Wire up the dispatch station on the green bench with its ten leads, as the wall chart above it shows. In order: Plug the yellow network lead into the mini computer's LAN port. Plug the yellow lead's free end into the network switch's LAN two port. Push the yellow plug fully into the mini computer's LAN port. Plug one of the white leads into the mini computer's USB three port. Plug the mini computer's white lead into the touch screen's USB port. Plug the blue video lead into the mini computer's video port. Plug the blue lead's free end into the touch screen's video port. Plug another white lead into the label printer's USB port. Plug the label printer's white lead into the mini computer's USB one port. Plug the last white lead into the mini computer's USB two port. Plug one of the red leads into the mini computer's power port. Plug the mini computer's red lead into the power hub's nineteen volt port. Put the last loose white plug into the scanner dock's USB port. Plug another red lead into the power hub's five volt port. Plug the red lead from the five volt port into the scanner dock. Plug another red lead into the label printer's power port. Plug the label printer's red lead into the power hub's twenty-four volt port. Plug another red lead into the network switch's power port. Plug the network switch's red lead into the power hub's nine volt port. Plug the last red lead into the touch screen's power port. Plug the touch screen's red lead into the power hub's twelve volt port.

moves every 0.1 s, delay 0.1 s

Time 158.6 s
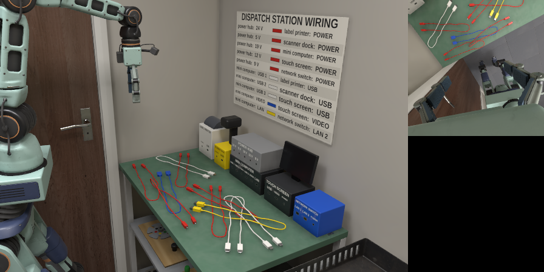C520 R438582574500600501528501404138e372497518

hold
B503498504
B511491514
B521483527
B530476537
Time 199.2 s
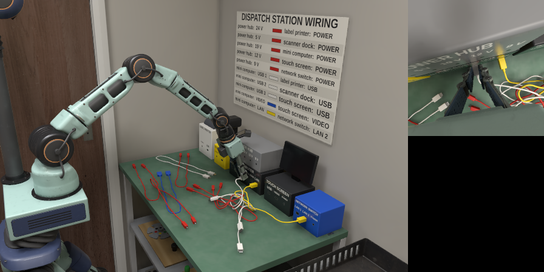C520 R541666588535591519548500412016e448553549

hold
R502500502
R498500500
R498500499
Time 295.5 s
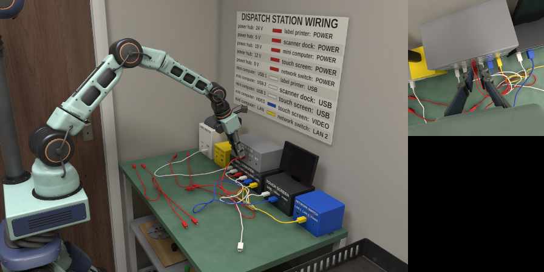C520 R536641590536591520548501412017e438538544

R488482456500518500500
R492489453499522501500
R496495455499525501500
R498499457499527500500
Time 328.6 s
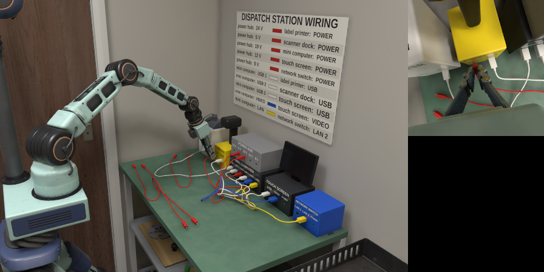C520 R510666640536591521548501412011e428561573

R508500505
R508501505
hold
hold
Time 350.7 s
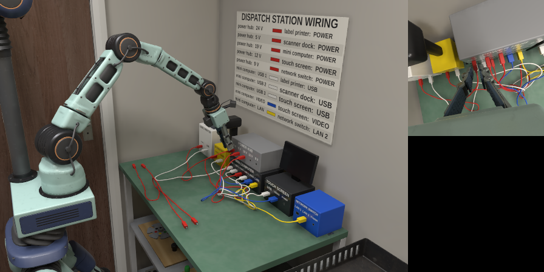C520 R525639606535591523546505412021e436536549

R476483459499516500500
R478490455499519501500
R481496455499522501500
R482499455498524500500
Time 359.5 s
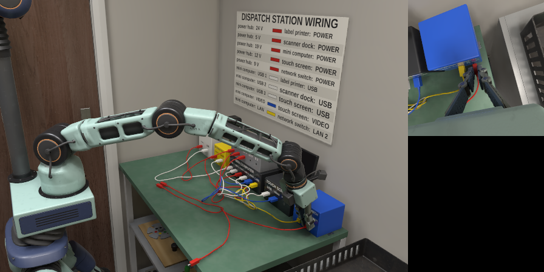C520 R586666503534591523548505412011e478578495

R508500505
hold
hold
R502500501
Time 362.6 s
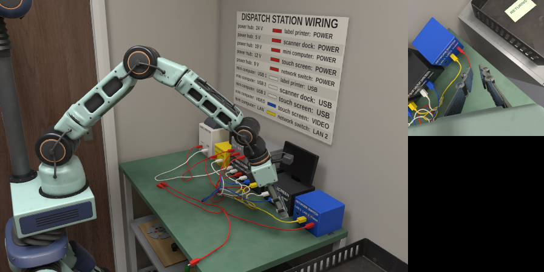C520 R561649494543590497485504401021e458541508

R473494493499534502500
R474495493499535502500
R474496492498535501500
R474496492498535501500
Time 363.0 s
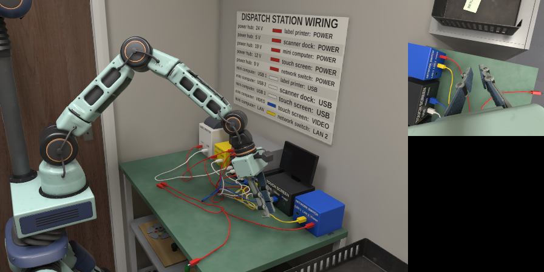C520 R548646490535591477438504421021e452538527

R475497492498535501500
R475499492499535501500e502523535
R475500492499535501500e505524528
R474501492499535502500
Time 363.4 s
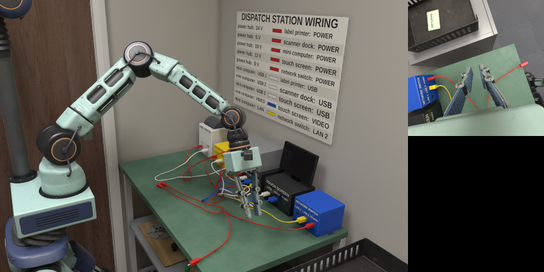C520 R537645486518591462407503463021e451544543

R475502491499534502500
R474503490499534501500
R473504489499534501500
R472506488500533501500
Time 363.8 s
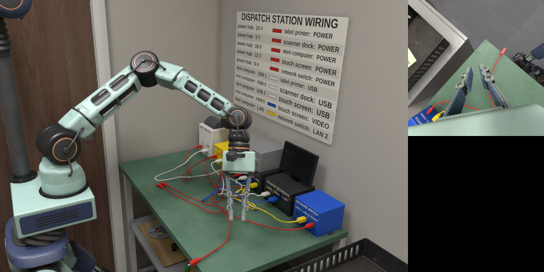C520 R526646482495591458401502514021e454553549

R471508487500532501500
R468509487500531501500
R466511486500529501500
R464515485500526501500
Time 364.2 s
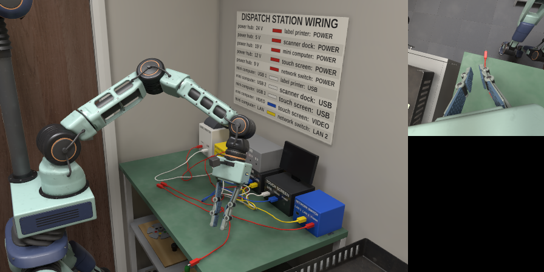C520 R512650476476591466419500559021e459558547

R466521486500519500500
R469525489500512500500
R480523493500506501500
R492518497
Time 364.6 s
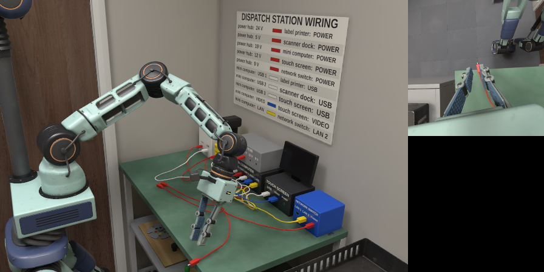C520 R498659471467591473437500578021e462560545

R499510500
hold
hold
hold
hold
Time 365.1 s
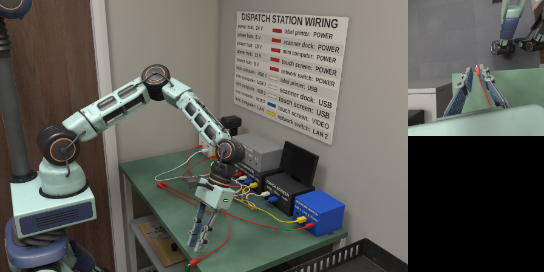C520 R497663471467590473437500578021e463563545

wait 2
R501508500
R503516501
R503522502
R502524501500499499500e506515503
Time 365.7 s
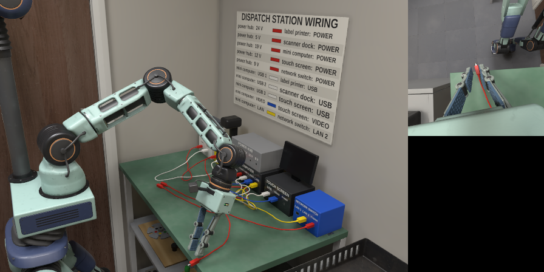C520 R498668471467590474437500578021e465565544

R501521501
R501514501
R500507500
hold
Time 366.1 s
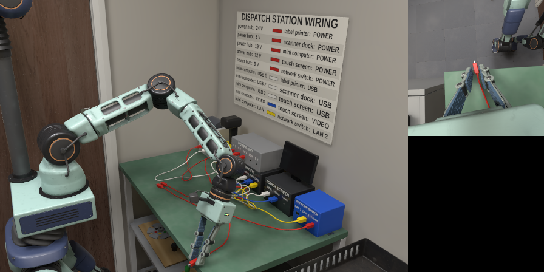C520 R498675471467591473437500577021e467570545

hold
R500501500500500500490
R500500500500500500490
R500500500500500500490
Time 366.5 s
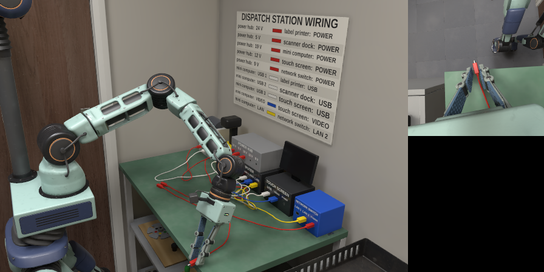C520 R498675471468591473437500577015e467570545

R500499499500500500488
hold
R500500500
hold
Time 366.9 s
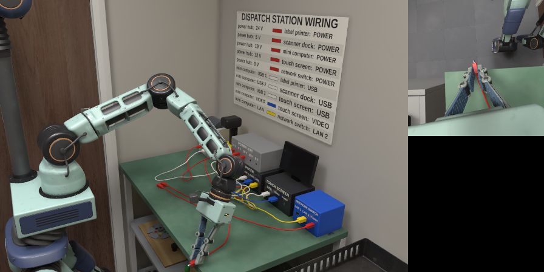C520 R498675471468591473437500577011e467570545

hold
hold
R501487500
R501474501500499500500
R501461504500492500500
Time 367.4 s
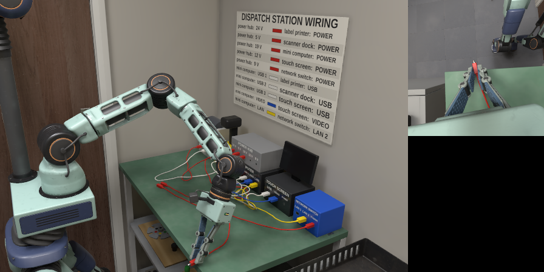C520 R499673471468591473436500577011e466569545

R503453507500485501500
R505450513500479501500
R505455516500476501500
R507461522499473501500
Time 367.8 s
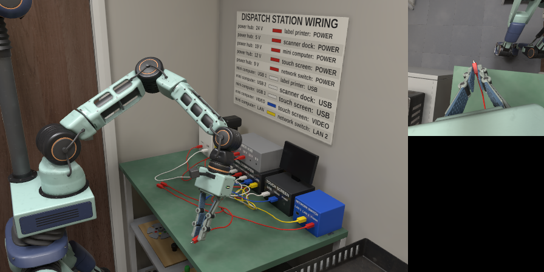C520 R500654474474591468422500563011e456555549

R509468526499472501500
R511475530500471500500
R512482533500470500500
R511489535500468501500
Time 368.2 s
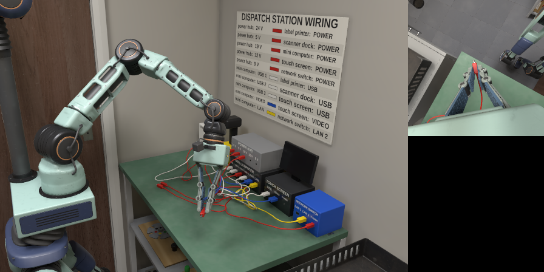C520 R504639486490591459403501525011e440542554

R512494536500468501500
R512497535500468500500
R512498533501469500500
R512499533501468500500
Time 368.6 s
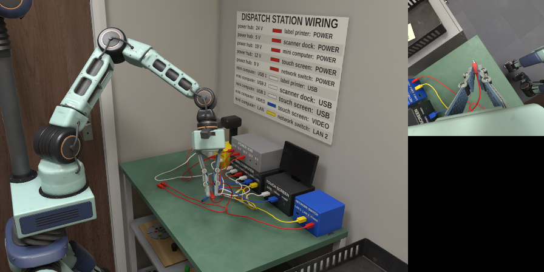C520 R509635501510590458403500476011e426534555

R512499533501468500500
R511499533500468500500
R512500533500467500500
R512501533501467500500
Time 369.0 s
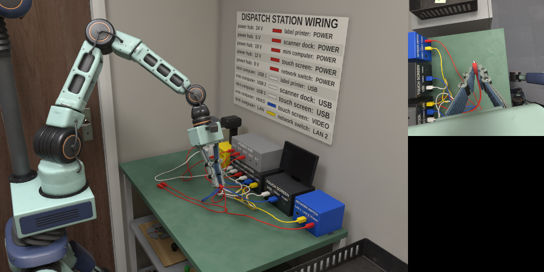C520 R514635516528590468426500433011e419527549

R513500532501468500500
R513500532501469500500
R514501534501469500500
R515501535501469500500
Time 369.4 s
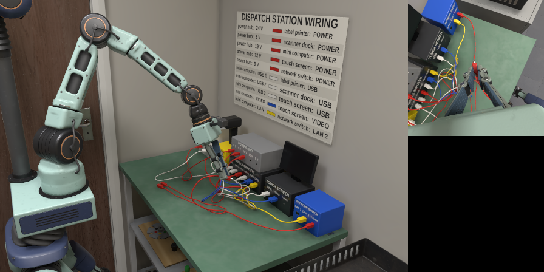C520 R519635531540590485466499406011e419522539

R516501536501470500500
R517502537501471500500
R518504540501472500500
R520506541501474500500
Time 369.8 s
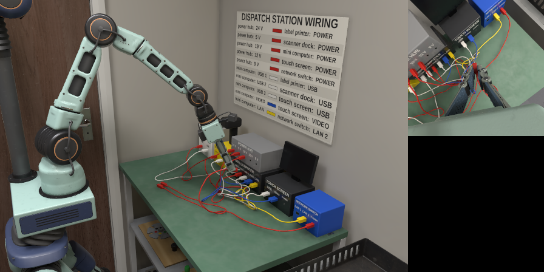C520 R526636546542591504512499401011e426522531

R522508542501477500500
R525513540501483500500
R526518535501489500500
R521517523501495500500e522520513
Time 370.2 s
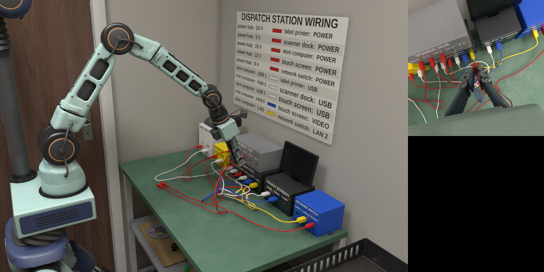C520 R536639565538591518544499410011e438528531

R514514512e514515511
R506508505e507507504
hold
hold
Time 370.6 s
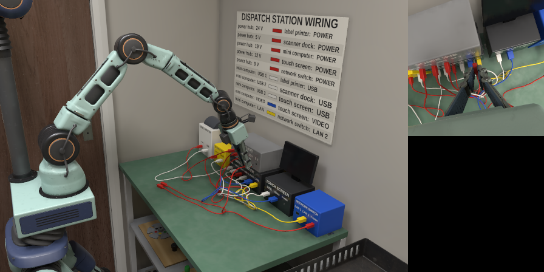C520 R542645572537591521548500412011e445535535

hold
hold
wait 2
R503500501
R506499503
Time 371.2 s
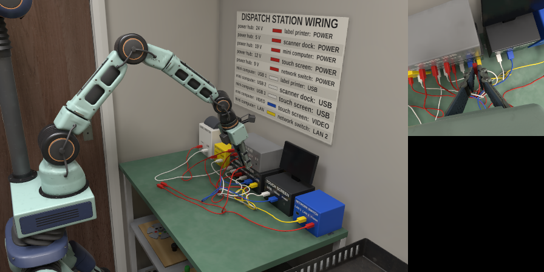C520 R542645571537590521548500412011e445535535

R507500504
R507500504
R508500504
R508500504
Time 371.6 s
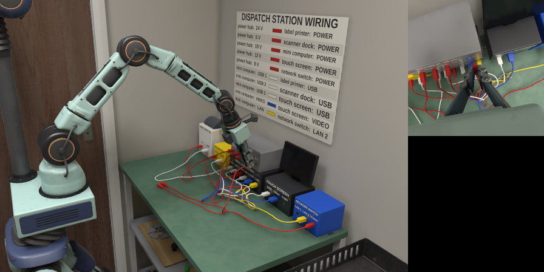C520 R545645573537591521548500412011e447537536

hold
R504500502500500499500
hold
hold
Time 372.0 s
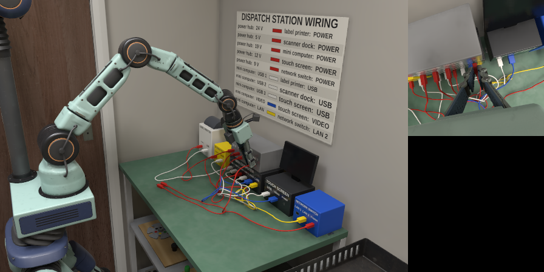C520 R546645574537591520548500412011e448538537

R505500503
R507500503
R508500504
R508500504
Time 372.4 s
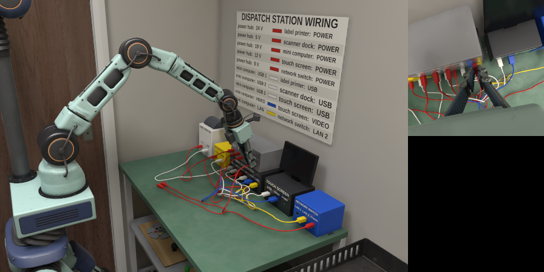C520 R547645574536591520548500412011e448538537

R506500503
hold
hold
R502500501
R499500499
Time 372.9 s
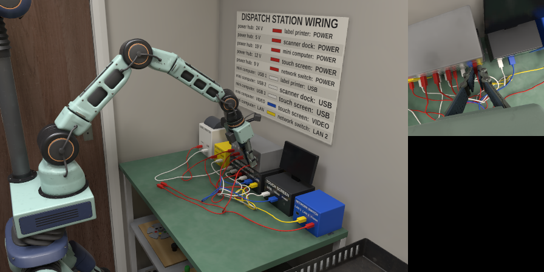C520 R547645574536591520548500412011e449539537

R498500499
hold
hold
R500500500
R500500500500500500514
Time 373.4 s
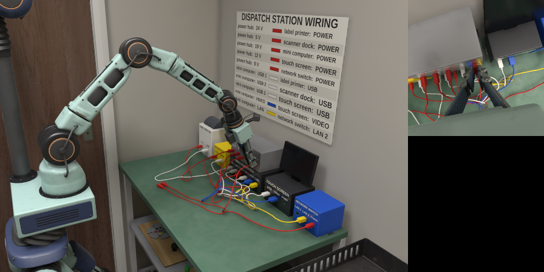C520 R547645574538590521548500412011e448538537

R500500500500500500506
hold
hold
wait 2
R493490497
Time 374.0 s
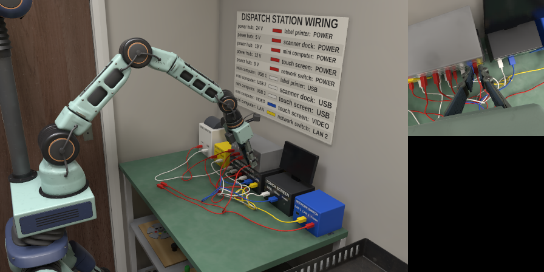C520 R547645574538590521548500412017e448538537

R484480495500499500500
R469475494500493500500
R457477496500486501500
R453483499500480501500
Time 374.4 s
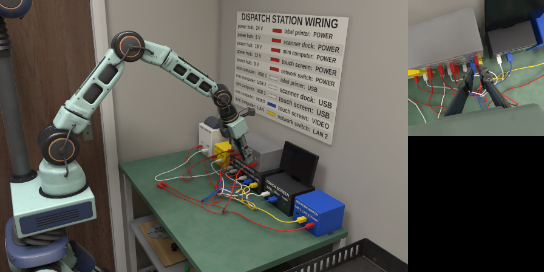C520 R540638572537590522552500415017e441531533

R452491503500476501500
R453497506500473501500
R455499507500472501500
R456501506500471501500
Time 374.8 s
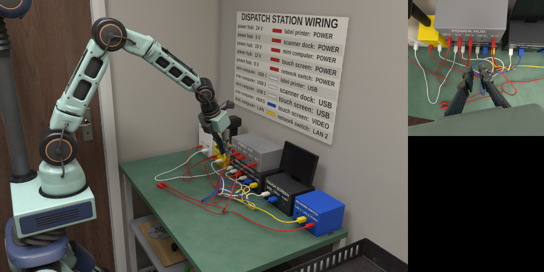C520 R519633573528590533577499437017e432522521

R458502506500471501500
R459502507500469501500
R460502507500469501500
R460503507500470501500
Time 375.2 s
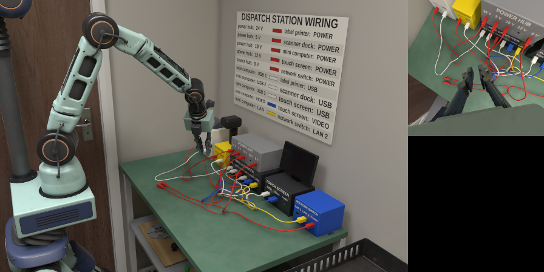C520 R500633576511590541597499476017e428519515

R460503507500470501500
R459504507500470501500
R459505507500472501500
R458509508500472501500
